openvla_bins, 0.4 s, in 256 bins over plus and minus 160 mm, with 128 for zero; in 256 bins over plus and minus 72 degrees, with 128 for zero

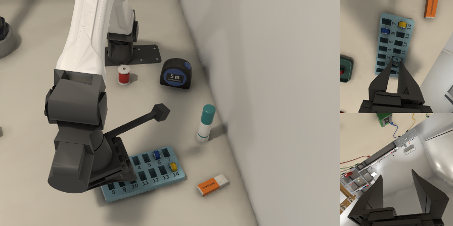R -674 -23 751, 21 86 -46, 96 -27 -8, 75. L -72 110 818, 14 58 80, 37 72 -59, 20. Camera 733, 9 -66 -75

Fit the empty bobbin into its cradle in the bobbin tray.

128 128 128 128 128 128 255 127 131 131 128 129 128 62
